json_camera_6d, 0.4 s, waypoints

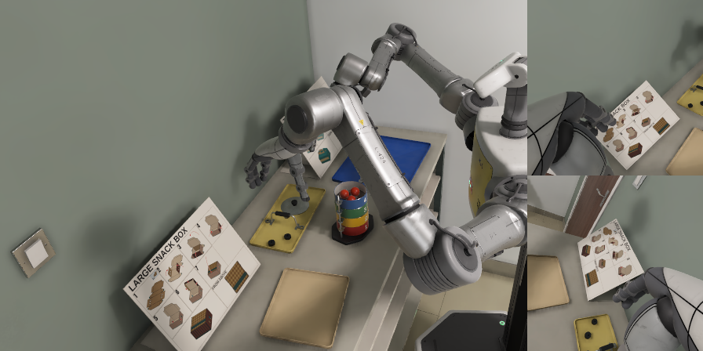R 200 -110 1525, 16 81 57, -92 33 -22, 99, tips 9 -6 134, 26 110 136, 7 110 136, -11 43 72. L 41 21 1026, 15 81 57, 77 26 -58, 104, tips 9 10 133, 25 -112 135, 6 -113 135, -11 -113 131. Base. Camera 1995, -15 -81 -56
{"right": {"position": [0.200, -0.110, 1.525], "rotation": [0.368, 0.485, -0.793, -0.917, 0.332, -0.223], "gripper": 0.099, "thumb": [0.009, -0.006, 0.134], "index": [0.026, 0.110, 0.136], "middle": [0.007, 0.110, 0.136], "ring": [-0.011, 0.043, 0.072]}, "left": {"position": [0.041, 0.021, 1.026], "rotation": [0.614, -0.530, 0.585, 0.774, 0.261, -0.576], "gripper": 0.104, "thumb": [0.009, 0.010, 0.133], "index": [0.025, -0.112, 0.135], "middle": [0.006, -0.113, 0.135], "ring": [-0.011, -0.113, 0.131]}, "base": [0.000, 0.000, 0.000]}

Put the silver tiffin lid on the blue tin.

{"right": {"position": [0.174, -0.078, 1.608], "rotation": [0.234, 0.529, -0.815, -0.960, 0.257, -0.109], "gripper": 0.068, "thumb": [0.013, 0.011, 0.134], "index": [0.026, 0.094, 0.136], "middle": [0.007, 0.093, 0.136], "ring": [-0.011, 0.043, 0.071]}, "left": {"position": [0.041, 0.021, 1.027], "rotation": [0.614, -0.530, 0.585, 0.775, 0.261, -0.576], "gripper": 0.104, "thumb": [0.009, 0.010, 0.133], "index": [0.025, -0.112, 0.135], "middle": [0.006, -0.113, 0.135], "ring": [-0.011, -0.113, 0.131]}, "base": [0.000, 0.000, 0.000]}
